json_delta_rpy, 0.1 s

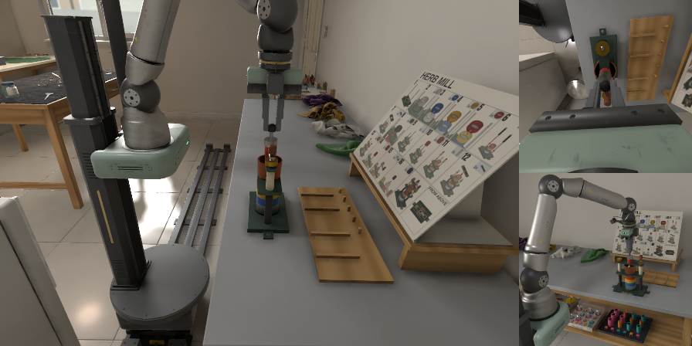R 436 -284 1039, 0 0 -100, 100 0 0, 17. Base. Camera 398 -891 1240, 2 88 -47, 100 -1 3

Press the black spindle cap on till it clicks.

{"arm": {"position": {"x": 0.2, "y": 0.0, "z": -4.5}, "grip": 0.00}}
